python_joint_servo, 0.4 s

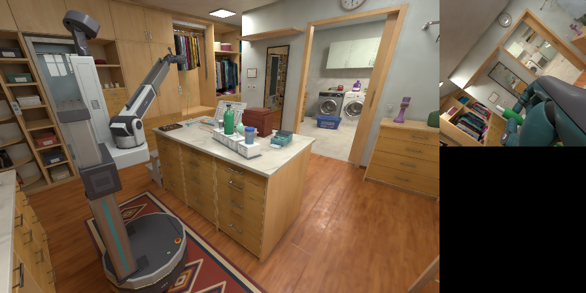R joints -40 120 307 -30 -32 117, 767 559 1608, 48 87 3, 87 -48 0, 0, tips 18 37 103, 18 60 104, 7 32 69, -8 28 63, -17 31 55. Torso joints 688. Base. Camera -150 -1196 1475, 56 73 -39, 79 -62 -3
arm.servo_j([-0.694, 2.096, 0.307, -0.531, -0.564, 2.044])
arm.gripper.move(0.000)
arm.move_thumb(0.018, 0.037, 0.103)
arm.move_index(0.018, 0.060, 0.104)
arm.move_middle(0.007, 0.032, 0.069)
arm.move_ring(-0.008, 0.028, 0.063)
arm.move_little(-0.017, 0.031, 0.055)
torso.move(0.688)
base.move(0.000, 0.000, 0.000)

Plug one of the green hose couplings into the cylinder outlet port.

arm.servo_j([-0.691, 2.097, 0.306, -0.527, -0.564, 2.040])
arm.move_thumb(0.020, 0.051, 0.094)
arm.move_index(0.021, 0.049, 0.097)
arm.move_middle(0.007, 0.033, 0.069)
arm.move_ring(-0.008, 0.028, 0.062)
arm.move_little(-0.016, 0.031, 0.057)
